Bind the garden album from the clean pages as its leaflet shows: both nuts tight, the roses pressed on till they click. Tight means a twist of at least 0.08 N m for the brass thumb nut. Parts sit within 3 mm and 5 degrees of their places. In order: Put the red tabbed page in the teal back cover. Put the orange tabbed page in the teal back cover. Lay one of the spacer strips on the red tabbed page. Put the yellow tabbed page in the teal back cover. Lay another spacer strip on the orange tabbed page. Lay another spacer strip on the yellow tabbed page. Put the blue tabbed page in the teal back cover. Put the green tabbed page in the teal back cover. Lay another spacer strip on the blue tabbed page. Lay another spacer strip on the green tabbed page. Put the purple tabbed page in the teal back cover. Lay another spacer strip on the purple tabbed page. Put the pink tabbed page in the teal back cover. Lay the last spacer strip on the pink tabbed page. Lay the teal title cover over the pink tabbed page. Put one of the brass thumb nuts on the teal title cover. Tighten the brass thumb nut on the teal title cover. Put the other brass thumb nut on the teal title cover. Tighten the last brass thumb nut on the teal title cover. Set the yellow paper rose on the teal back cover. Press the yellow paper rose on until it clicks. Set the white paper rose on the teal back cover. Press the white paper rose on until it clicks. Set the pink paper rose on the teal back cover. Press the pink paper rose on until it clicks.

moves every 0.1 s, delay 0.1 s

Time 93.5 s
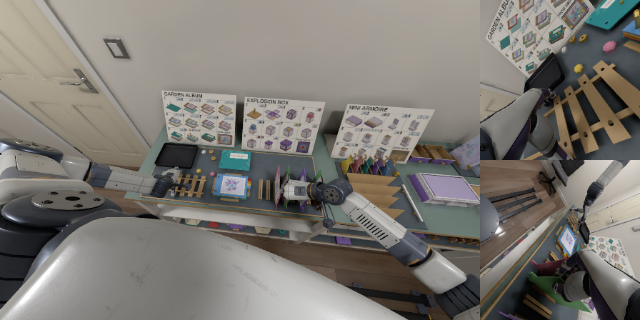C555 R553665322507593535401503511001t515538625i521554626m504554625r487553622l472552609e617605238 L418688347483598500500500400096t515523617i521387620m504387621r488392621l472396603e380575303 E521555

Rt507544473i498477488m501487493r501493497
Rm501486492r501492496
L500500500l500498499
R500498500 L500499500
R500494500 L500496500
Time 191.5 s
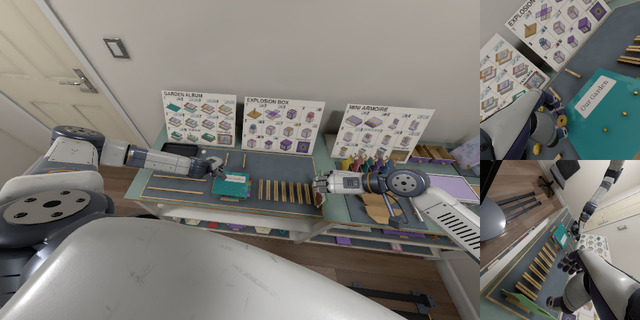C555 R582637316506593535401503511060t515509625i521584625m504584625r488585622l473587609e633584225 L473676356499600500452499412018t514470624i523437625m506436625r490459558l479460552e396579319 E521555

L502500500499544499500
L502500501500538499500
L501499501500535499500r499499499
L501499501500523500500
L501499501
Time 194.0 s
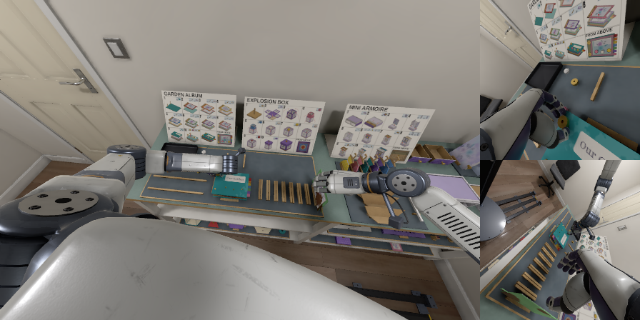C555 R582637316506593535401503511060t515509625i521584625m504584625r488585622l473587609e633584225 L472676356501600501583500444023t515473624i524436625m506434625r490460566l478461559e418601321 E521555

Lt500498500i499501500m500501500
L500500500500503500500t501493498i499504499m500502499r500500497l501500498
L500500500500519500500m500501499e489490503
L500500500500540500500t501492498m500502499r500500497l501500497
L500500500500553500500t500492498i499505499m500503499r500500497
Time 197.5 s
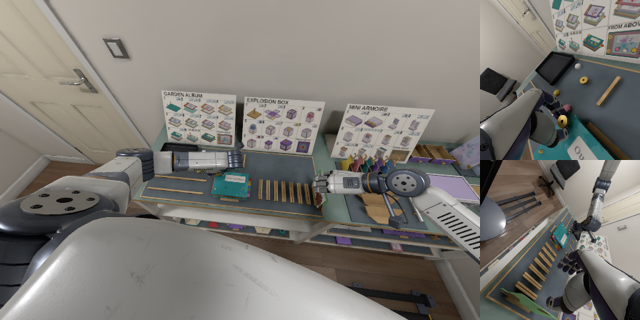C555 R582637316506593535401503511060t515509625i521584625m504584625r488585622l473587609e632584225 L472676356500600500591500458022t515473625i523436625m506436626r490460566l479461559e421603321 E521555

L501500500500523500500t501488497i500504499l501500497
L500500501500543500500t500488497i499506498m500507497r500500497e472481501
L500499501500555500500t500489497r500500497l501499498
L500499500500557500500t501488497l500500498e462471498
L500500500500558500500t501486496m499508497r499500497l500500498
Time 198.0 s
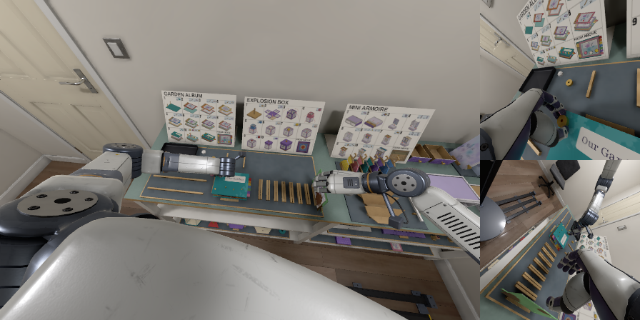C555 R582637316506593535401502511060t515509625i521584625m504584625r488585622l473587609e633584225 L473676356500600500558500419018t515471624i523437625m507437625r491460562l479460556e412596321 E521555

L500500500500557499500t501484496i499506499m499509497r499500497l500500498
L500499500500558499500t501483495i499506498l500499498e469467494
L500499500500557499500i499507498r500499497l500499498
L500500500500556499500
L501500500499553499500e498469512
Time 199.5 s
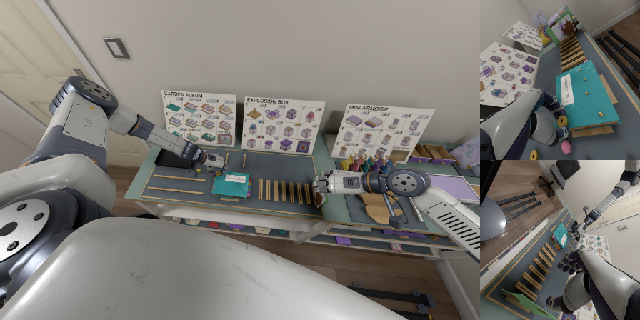C555 R582637316506593535401503511060t515509625i521584625m504584625r488585622l473587609e633584225 L473676356500600500402500480018t515470624i523437625m506438625r490457556l478458551e410559335 E521555

Lt501484495i499506498m500507497
L500500500500499500500t500492498i500503499m500504498
L501500500500495500500t500501500i500499500m500499500
L502501499500481500500t500502500i500498500m500498500
L501501499500467500500t500504500i500495500m500496500e463531470
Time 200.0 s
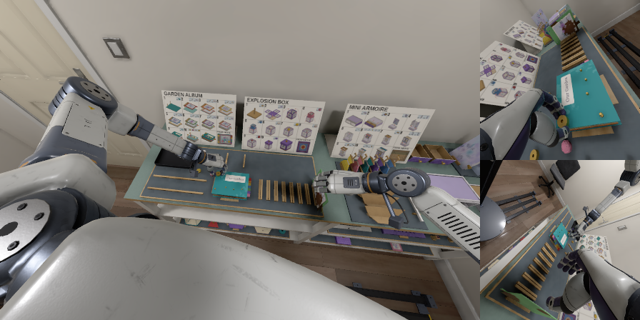C555 R582637316506593535401503511060t515509625i521584625m504584625r488585622l473587609e633584225 L473676356500600500403500477020t515472625i523437625m506437625r490457556l478458551e408560334 E521555

L498500499500458500500t501502499m500493500r500502502l500501502e465536466
L498499502501452500500i500496500m500494500r500501504l500501503
L499499502501448500500t500501500i500498501r500502507l501502506
L499499502501446500500
L500500501501447500500i500499500r500500504l500500503
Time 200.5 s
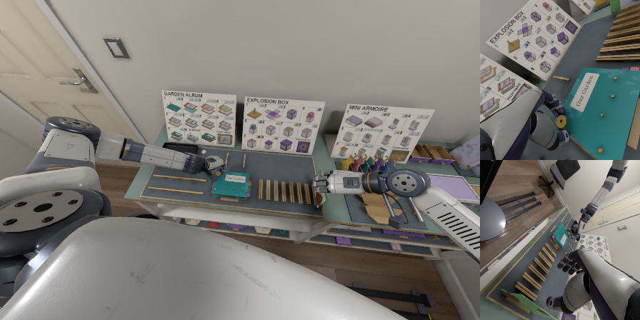C555 R582637316506593535401503511060t515509625i521584625m504584625r488585622l473587609e633584225 L473676356500600499444499417031t515476624i523431625m506430625r490458560l478460554e396577320 E521555

L500500500501446500500r500500502l500500502e524529504
L501500499501446500500r500500502l500500502
L500500500500446501500
L500501500500446501500t500495500i500509500m501510500r500501502e537528506
L500501500500447501500
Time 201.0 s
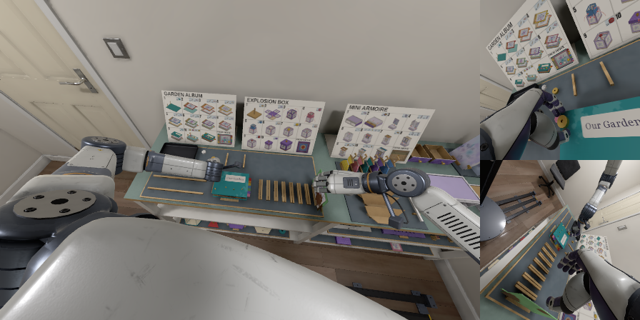C555 R582637316506593535401503511060t515509625i521584625m504584625r488585622l473587609e633584225 L473676356501600500535499406031t515476624i523430625m506430625r490459565l478461559e406592320 E521555

L501500499500457501500t500495500i500504500m500505500
L501501498499477501500t500499500
Lt501490497i499504498m499506497r500500499l501500499
L500500499500501501500t502479493i499511497m499512495r500500497l501500498
L500500500500512500500t503471488i498515495m499516493l501500497
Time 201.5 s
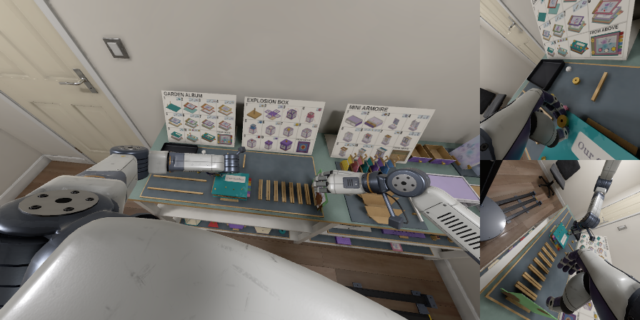C555 R582637316506593535401503511060t515509625i521584625m504584625r488585622l473587609e633584225 L473676356500600500581500441020t515471624i523436625m506436625r490460566l479460559e418600321 E521555

L500500501500531500500t502479492i498511496m500512495r500500497e480484502
L500499501500546500500t501482494i498510497m500510496r500500497l500500498
L500499500500552500500r500500497l500500498
L500500500500553500500t502478492m500511495r500500497l500500498e466471495
L500500500500553499500t502475491i498512496m500512495r500500497l500499498
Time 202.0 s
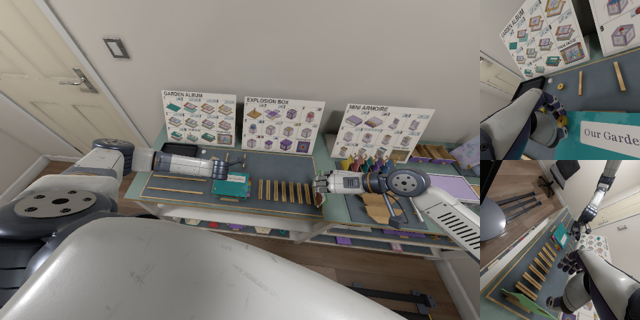C555 R582637316506593535401502511060t515509625i521584625m504584625r488585622l473587609e633584225 L473676356500600500536500407017t515470624i523438625m506438625r491460561l479460555e407592321 E521555

L500499500500553499500t502472489i498514495m500513494l500499498
L500500500500553499500r500499498l500499498e478471497
L500500500500552499500l500499498
L500500500499551500500i498513495r499499499
L501500499499547500500
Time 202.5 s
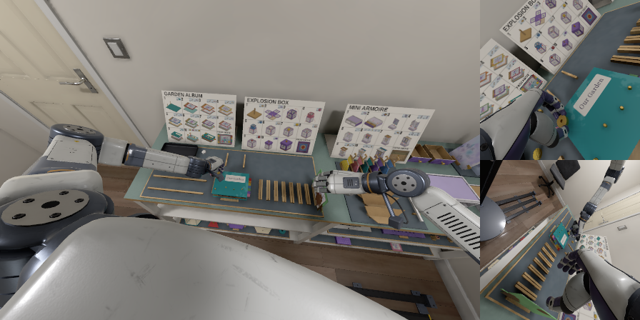C555 R582637316506593535401503511060t515509625i521584625m504584625r488585622l473587609e633584225 L473677356500600500445500417017t515470624i524438625m506438625r491460558l478459552e395578320 E521555

L502500500500543499500t502474489r499499499
L502500500500539498500t499480493i498510497m500510496
L501499500500530499500t499477492i498511496m500510496r500499499
L500499500500511501500t498473490i498513496m500511496r500498499
L500499499499498501500t496472489i498515495m500510495
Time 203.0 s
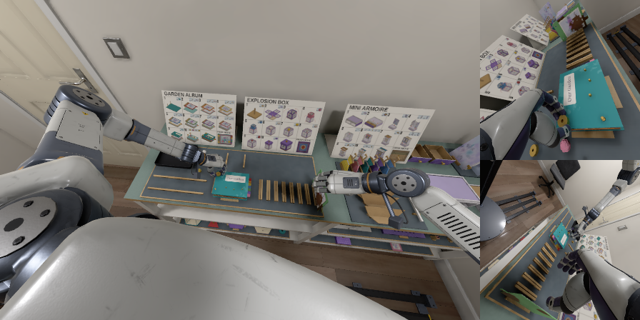C555 R582637316506593535401503511060t515509625i521584625m504584625r488585622l473587609e633584224 L473676356501600500404501473017t520470624i523437625m506439624r490458557l478458551e406561332 E521555

Lt494472488
Lt494473489i498515494
Lt494473489m500511495
L501500500500500500500
hold
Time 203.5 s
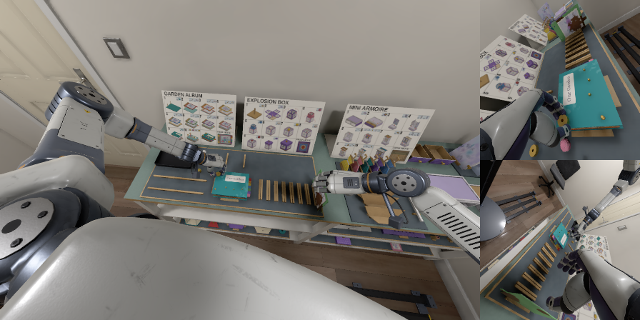C555 R582637316506593535401503511060t515509625i521584625m504584625r488585622l473587609e633584225 L473676356500600500404500471016t520469624i523437625m506439625r490457556l478458551e406561332 E521555

Lt493473489
Lt495484494i499509497m500507497
L501499499t499497500i500502500m500501500
L501498499t500502500i500498500m500498500
L501497499t500503500i500496500m500496500
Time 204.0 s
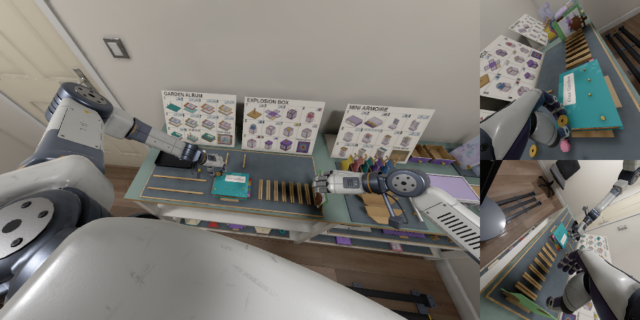C555 R582637316506593535401503511060t515509625i521584625m504584625r488585622l473587609e633584225 L473676356500600500404500471019t520471624i523436625m506438625r490457556l478458551e406561332 E521555

L500493501500499500500t499507500i500492500m500491500r500501501l500501501
L498486507500494500500t497509500i500492500m500489500r500501502l501502503
L495484515500487500500t496506500m500493500r500502506l501502505
L492489525500476500500r500501504l500500504
L489496530500468500500t498500500m501500500l500500503e481518484
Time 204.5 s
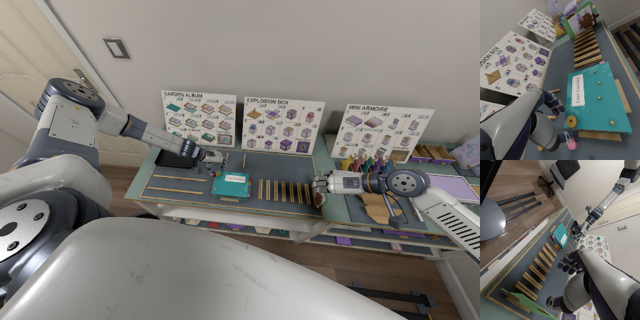C555 R582637316506593535401502511060t515509625i521584625m504584625r488585622l473587609e633584225 L471671360500600500409500459038t516480624i523427625m506427625r490459560l479461555e404559331 E521555

L488499531500464500500r500502503
L489499530501464500500r500502503l500500502
L489500528501463500500r500501503
L490500528501463500500l500500502
L491500528501463500500r500499501e510514504
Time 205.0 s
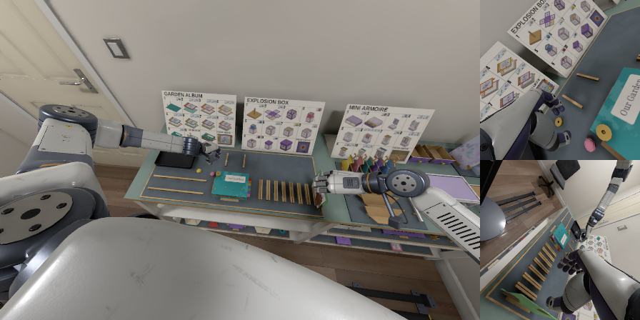C555 R582637316506593535401503511060t515509625i521584625m504584625r488585622l473587609e633584225 L466670376500600500451500413038t515480624i523427625m507427625r490461564l478460558e397569324 E521555

L492504527500463500500r500499501e517512509
L493511524500464500500
L494519519500466501500r500500501
L497524510501472501500
L500520503501481501500l501501500
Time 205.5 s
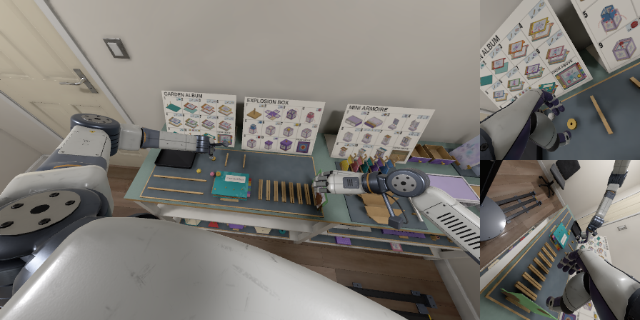C555 R582638316506593535401503511060t515509625i521584625m504584625r488585622l473587609e633584225 L462676387501600499512499401038t515480624i523427625m507427625r490460566l478460559e405578327 E521555

L500512499
hold
L500501499500500500500
L500500500
L500504500500499500500t500498500m500501500
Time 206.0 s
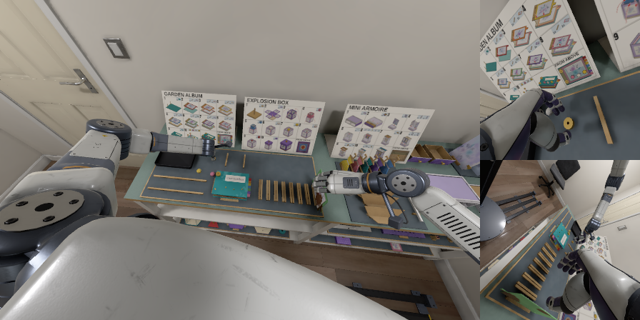C555 R582637316506593535401503511060t515509625i521584625m504584625r488585622l473587609e633584225 L462680388500600500524500403038t515480624i523427625m507427625r490460566l479461559e410583328 E521555

L501513500500498500500t500494499i500503499m500503499r500499499l500499499
L502519499500497500500t500499500i500501500m500501500r500499500l500499500e512510502
L501515500l500500501
L500508500r500500501
L499503500
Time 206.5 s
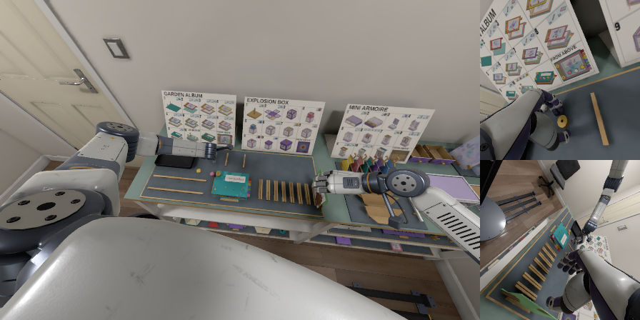C555 R582637316506593535401503511060t515509625i521584625m504584625r488585622l473587609e633584225 L462686387500600500527500404035t515478624i523428625m507428625r490459566l479461560e413586328 E521555

L500501500t500492500i500509500m500509500
Lt500497500i500501500m500501500r500500499
Li500502500m500502500
Lt500497500i500505500m500505500
Li500504500m500505500
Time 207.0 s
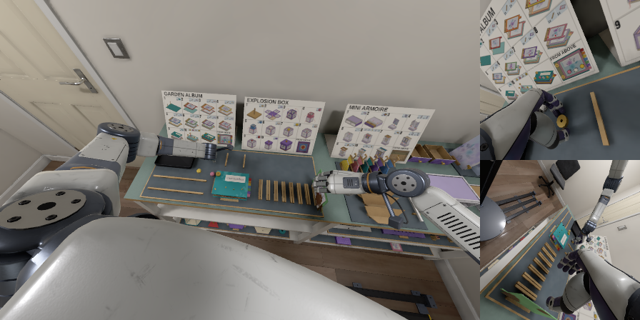C555 R582637316506593535401503511060t515509625i521584625m504584625r488585622l473587609e633584225 L462687387500600500527500404028t515475624i523431625m507432625r490460566l479461560e414586328 E521555

Li500505500m500505500
Lt500499500i500501500m500501500
Lt500495499i500502500m499503499r500500499l500500498
L500499500i500502499r500500497l501500497
L500496500t500493498i500504499m500505498
L500489500500499500500t500492498r500500497l501499497
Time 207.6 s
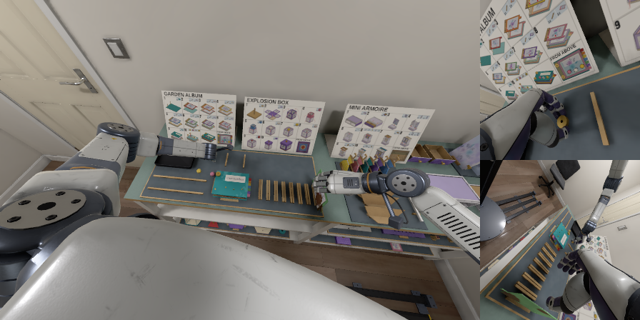C555 R582637316506593535401503511060t515509625i521584625m504584625r488585622l473587609e633584225 L462686387500600500527500404020t515471624i524437625m506436626r490460564l479461558e414586328 E521555

L500480499500496500500t500491498i499504499m500506498r500500497
L501472492500492500500t500490498l500500498
L503466478500486500500r500500497l500500498e489487500
L505468462500481500500i499504499l500500498e490490499
L506481449499477500500t501489497i499505499m500507498r500499497l500499498e497501498
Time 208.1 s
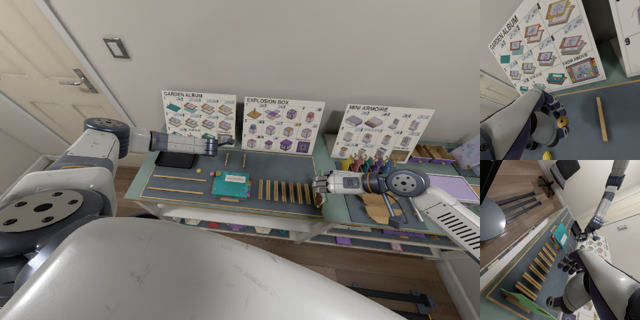C555 R582637316506593535401502511060t515509625i521584625m504584625r488585622l473587609e633584225 L463673381500600501541501409019t515471624i523438625m506436625r490460560l479460554e410582328 E521555

L507494442499475500500t501487496i499506498m500508497l500499498e504511497
L508500439499474500500e509517497
L508501439499475500500r499499499l500499499e511520496
L508502439499477501500l500499499e512522495
L507503444500480501500e512522494
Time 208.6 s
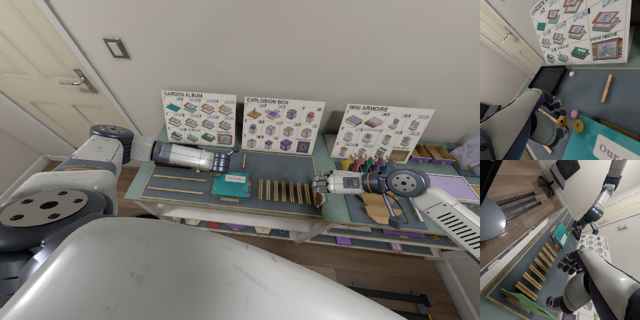C555 R582637316506593535401503511060t515509625i521584625m504584625r488585622l473587609e633584225 L466670352501600500576500435018t515471624i523438625m507437625r490458557l478459552e411586327 E521555

L506506456500485500500r500499499e510519494
L504507471499491500500
L502505486t501488497i500505499m499507497r500499499
Lt501491498i500503499m499506498
hold
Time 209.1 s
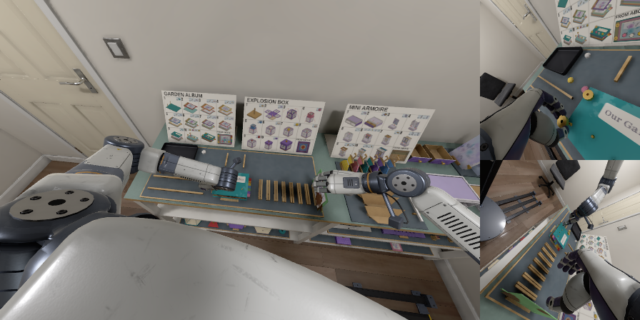C555 R582637316506593535401503511060t515509625i521584625m504584625r488585622l473587609e633584225 L469672336500600500586500450018t515471624i524438625m506437625r490457556l478458551e415594324 E521555

hold
hold
L502501501
L504503502
L505503502
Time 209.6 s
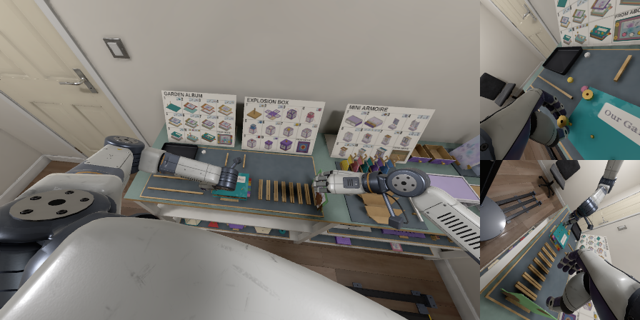C555 R582637316506593535401503511060t515509625i521584625m504584625r488585622l473587609e633584225 L469672336500600500586500449018t516471624i524438625m506437626r490457556l478458551e415594324 E521555

L505503501
L503504501
L501505500
L500505500
L500505500t499490497
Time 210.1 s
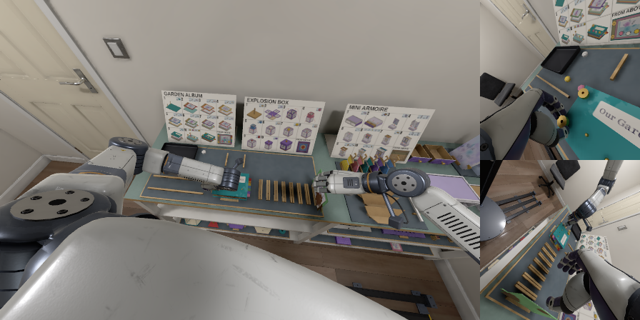C555 R582637316506593535401503511060t515509625i521584625m504584625r488585622l473587609e633584225 L471674336500600500586500449018t516471624i524438625m506437626r490457556l478458551e417596324 E521555

L500504500
hold
L500501499500501500500
L500501499500506500500t500489497i499505499m500507497
L500501499500525500500t500488497i499506499
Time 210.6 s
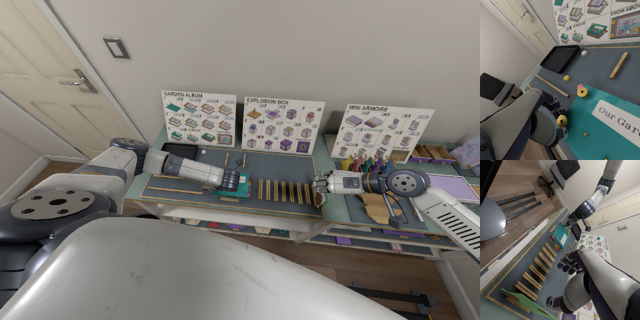C555 R582637316506593535401503511060t515509625i521584625m504584625r488585622l473587609e633584225 L470676336500600500586500448018t515470624i524437625m506437626r490457556l478458551e417596324 E521555

L500501500500545500500t500487497m500508497e481480503
L500501500500556500500i499506498
L499501500500559500500t500487496e469469499
L499501499500559500500
L499500500500559500500e467466493
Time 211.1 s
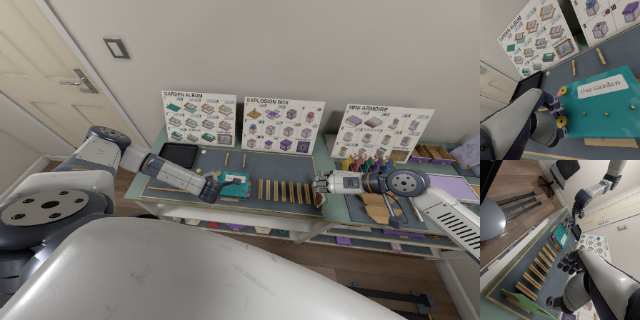C554 R582637316506593535401502511060t515509625i521584625m504584625r488585622l473587609e633584225 L471676337500600500520500402018t515471624i524439625m506437625r490457556l478458551e407586325 E521555

L500500500500559500500
L499501500500559500500
L499501500500559499500
L499501500499559499500e489478497
L500501500500559500500
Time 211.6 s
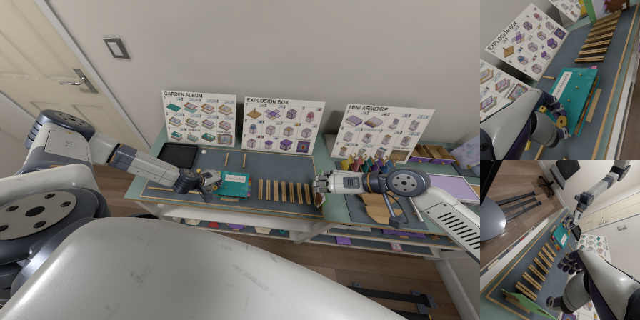C554 R582637316506593535401503511060t515509625i521584625m504584625r488585622l473587609e633584225 L471676336500600500426500433018t515471624i523439625m506438625r490457556l478458551e394571321 E521555

L500500501500555499500
L500500501500536499500
L500500502
L500500501500503500500
hold
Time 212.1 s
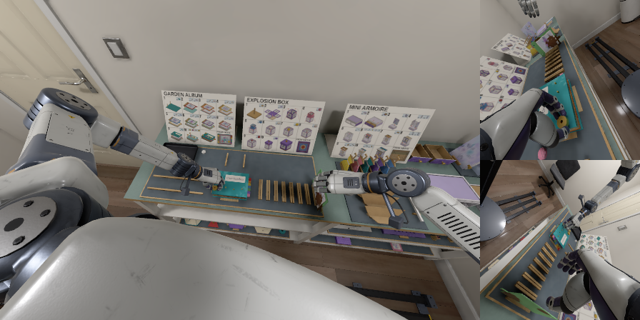C555 R582637316506593535401503511060t515509625i521584625m504584625r488585622l473587609e633584225 L470676336500600500401500489018t515471624i523439625m506438625r490457556l478458551e398562327 E521555

hold
Lt499489498i499502500m501504499
Lt499489497m500504498
Lt500487497i499503499m500505498
Lt500486496i499505498m500506497
Lt500485495
Lt500485496
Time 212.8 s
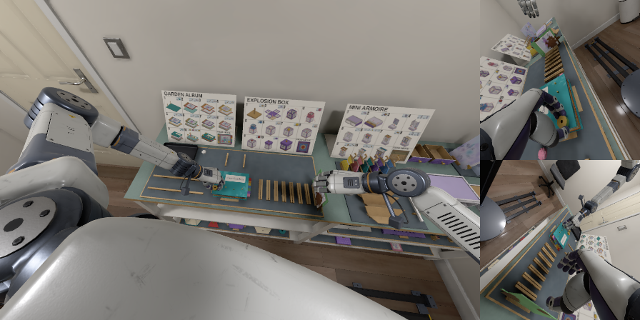C555 R582637316506593535401503511060t515509625i521584625m504584625r488585622l473587609e633584225 L470676336500600500401500490018t515471624i523438625m507437625r490457556l478458551e399562327 E521555

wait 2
L500500501500499500500t500491498i500503500m500504499
L500500501500494500500t500498500i500501500m500501500
L501500500500475500500t500502500i500499500m500499500
L501501500500456500500t500503500i500496500m500496500e476524474
L499500499500444500500t500503499i500495500m500495500
L499499500500442500500m500496500
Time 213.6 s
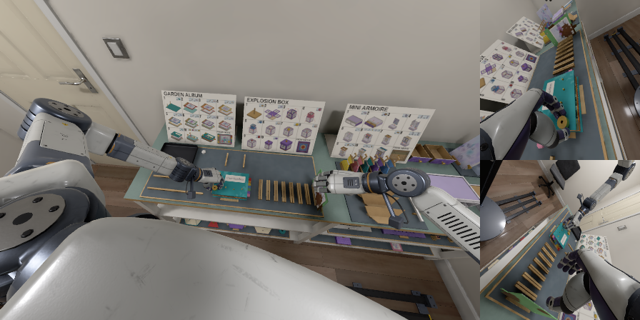C555 R582637316506593535401502511060t515509625i521584625m504584625r488585622l473587609e633584225 L471676336500600500409500459023t515474625i523436625m507436625r490457556l478458551e393567322 E521555

L499499500500442500500t500501500i500497500m500497500r500501502l500501501e507530495
L501500500501442500500r500503503l501503503
L501500500501441500500i500498500r500502506l500501504e528535508
L500501499500440500500r500501504l500501503
L500500499500441500500r500500503l500500502e536535507
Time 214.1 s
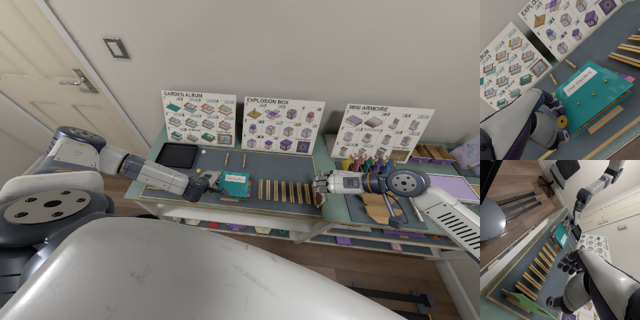C555 R582637316506593535401503511060t515509625i521584625m504584625r488585622l473587609e633584225 L470675336500600500489500401030t515476624i523432625m507431625r490460559l478460554e397582319 E521555

L500501499500442501500t500495500i500504500m499505500r500500505l501501505
L501500499500441501500e536532502
L501501499500445501500t500495500i500504500m500505500
L501500499500466501500t500496500i500504500m500504500
Lt501497499i500501500m500502499
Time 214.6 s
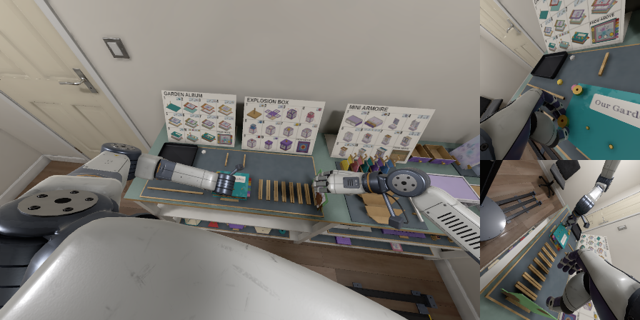C555 R582637316506593535401503511060t515509625i521584625m504584625r488585622l473587609e633584225 L470675336501600500580500439022t515472624i523435625m506435625r490460566l479461560e413599320 E521555

L500500500500500501500t501491498i500504499m500505498r500500497l500499498
L500500500500506500500t502485495i499507497m500508496l501500497
L500500500500525500500t501484495r500500497l501500497
L500500501500545500500t501484495i499508498m499509497r500500497l501499497e478477504
L500500501500555500500r500500497l501500497
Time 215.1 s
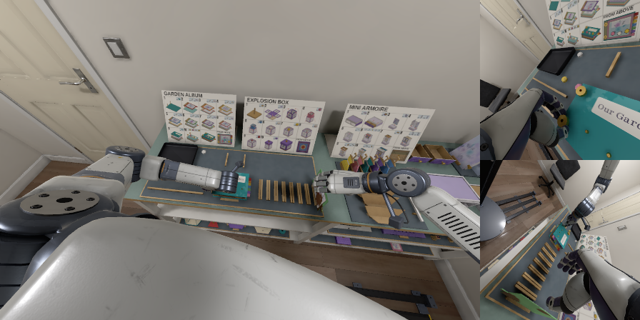C555 R582637316506593535401502511060t515509625i521584625m504584625r488585622l473587609e633584225 L470675336500600500578500437018t515470624i524436625m506437625r490460563l479461557e413599320 E521555

L500499501500557500500m500508497r500500497l500500498e468467499
L500500500500558500500t502484495r500499497l500500498
L500500500500558499500e468464494
L501500500500558499500r500499498l500499498
L501500500500558499500
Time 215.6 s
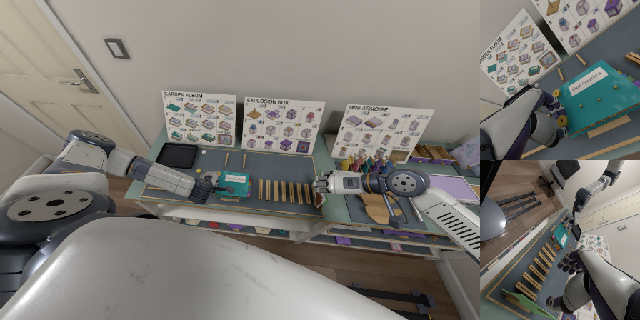C555 R582637316506593535401503511060t515509625i521584625m504584625r488585622l473587609e633584225 L470676336499600500488500401018t515470624i524437625m506437625r490459559l479460553e398583319 E521555

L500500500500558500500r500499498e485470498
L501500500499558500500
L502500500499558499500l500499499
L502500500499553499500t501487497i499505499m500506498
L501499500500533499500t501495499i500501500m500502500
